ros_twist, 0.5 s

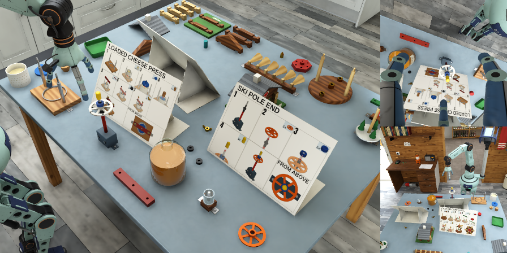R 327 -254 384, 0 0 -100, 0 100 0, 142, tips 0 -82 147, 71 41 147, -71 41 147. Base. Camera 85 -1299 1169, 39 60 -70, 84 -55 0

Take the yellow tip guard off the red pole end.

twist: {linear: {x: 0.000, y: 0.000, z: 0.000}, angular: {x: 0.00, y: 0.00, z: 0.00}}
gripper: {position: 0.142}
thumb: {thumb_x: 0.000, thumb_y: 0.000, thumb_z: 0.000}
index: {index_x: 0.000, index_y: 0.000, index_z: 0.000}
middle: {middle_x: 0.000, middle_y: 0.000, middle_z: 0.000}
cmd_vel: {linear: {x: 0.092, y: 0.135}, angular: {z: -0.034}}
